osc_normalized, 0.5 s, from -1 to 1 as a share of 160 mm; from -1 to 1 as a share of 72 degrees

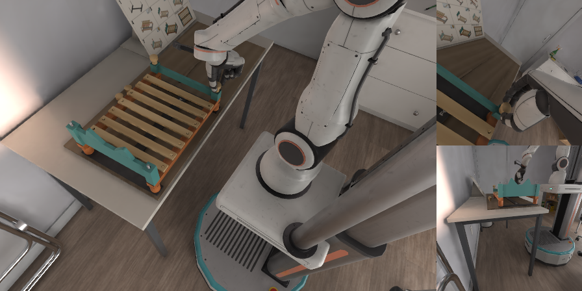R 430 -198 939, 0 0 -100, 14 -99 0, 25, tips 21 42 177, 34 88 179, 9 88 178, -14 57 93, -30 56 84. Base. Camera 81 421 1617, 24 -48 -84, -83 -55 8

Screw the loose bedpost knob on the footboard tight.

[0.002, -0.004, -0.003, 0.007, 0.004, -0.747, 0.88, 0.006, 0.053, -0.017, -0.006, -0.028, -0.011, 0.001, -0.033, -0.014, 0.001, 0.003, -0.040, 0.006, 0.008, -0.030, 0.000, 0.000, 0.000]
